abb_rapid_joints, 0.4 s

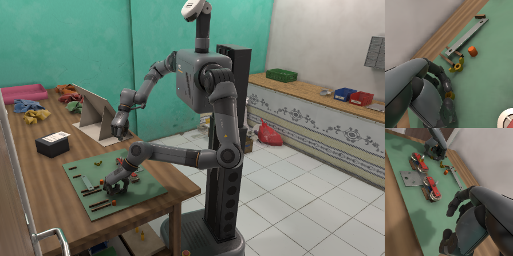R joints 8 73 -46 137 39 -43 19, 408 -147 877, 0 0 -100, 66 75 0, 12, tips 17 26 108, 26 66 109, 6 43 75, -13 40 66. L joints -1 38 -37 112 1 -60 49, 490 189 789, 0 0 -100, -100 2 0, 2, tips 17 -32 107, 25 -57 109, 6 -44 69, -13 -40 61. Torso joints 698. Base. Camera 569 1180 1511, -35 -85 -40, -93 37 3
T_ROB_R: MoveAbsJ [8.3,73.0,-45.9,137.3,38.9,-43.4,18.9], vmax, fine, tool0;
T_ROB_R: g_MoveTo 12.1;
T_ROB_R: Set_thumb [17.0,26.3,108.0];
T_ROB_R: Set_index [25.7,66.4,109.3];
T_ROB_R: Set_middle [5.6,43.5,75.0];
T_ROB_R: Set_ring [-13.1,40.1,66.2];
T_ROB_L: MoveAbsJ [-1.3,37.6,-37.1,112.5,1.5,-60.2,48.8], vmax, fine, tool0;
T_ROB_L: g_MoveTo 2.4;
T_ROB_L: Set_thumb [16.7,-31.9,106.5];
T_ROB_L: Set_index [24.9,-57.3,108.5];
T_ROB_L: Set_middle [5.6,-44.1,68.7];
T_ROB_L: Set_ring [-13.2,-40.2,60.6];
Set_torso [697.6];
Set_base [0.0,0.0,0.0];

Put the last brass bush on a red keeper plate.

T_ROB_R: MoveAbsJ [8.2,73.0,-45.9,137.4,38.9,-43.4,18.9], vmax, fine, tool0;
T_ROB_R: g_MoveTo 12.2;
T_ROB_R: Set_thumb [17.0,25.8,108.0];
T_ROB_R: Set_index [26.0,65.8,109.3];
T_ROB_R: Set_middle [5.6,43.5,74.4];
T_ROB_R: Set_ring [-13.1,40.1,66.3];
T_ROB_L: MoveAbsJ [-1.1,37.7,-37.0,115.2,1.6,-62.7,48.6], vmax, fine, tool0;
T_ROB_L: g_MoveTo 0.0;
T_ROB_L: Set_thumb [18.2,-38.0,104.4];
T_ROB_L: Set_index [24.4,-50.0,105.2];
T_ROB_L: Set_middle [5.6,-44.1,65.3];
T_ROB_L: Set_ring [-13.2,-41.2,57.1];
